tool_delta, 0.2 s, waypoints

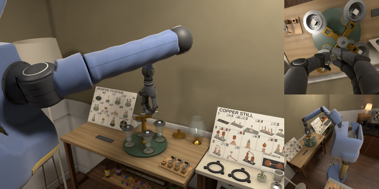R 13 645 1410, 0 100 -1, -65 1 76, 3, tips 0 -14 176, 15 9 177, -15 13 178. Base. Camera 891, -2 35 94, 100 6 0

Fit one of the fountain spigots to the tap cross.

R500500501500500500503t500498500i500502500m500502500 B500500500
